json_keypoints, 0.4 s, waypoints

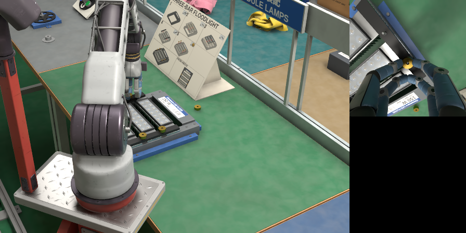R 836 227 75, -1 0 -100, 95 31 -1, 17, tips 18 -16 146, 18 17 146, -18 5 142, -18 -6 142. Base. Camera -666 -590 1128, 76 33 -56, 40 -92 0
{"arm": {"points": [836.6, 227.9, 194.8, 818.3, 221.5, 75.0, 853.7, 233.1, 74.7], "thumb": [18.4, -16.4, 146.2], "index": [18.4, 16.9, 146.1], "middle": [-18.4, 4.5, 142.1], "ring": [-18.4, -5.6, 142.4]}, "base": [0.0, 0.0, 0.000]}

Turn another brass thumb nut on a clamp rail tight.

{"arm": {"points": [827.2, 226.8, 194.8, 815.7, 229.7, 74.9, 837.2, 223.8, 74.7], "thumb": [18.4, 8.9, 133.2], "index": [18.4, -19.7, 125.6], "middle": [-18.4, -18.9, 127.7], "ring": [-18.4, 17.8, 127.9]}}
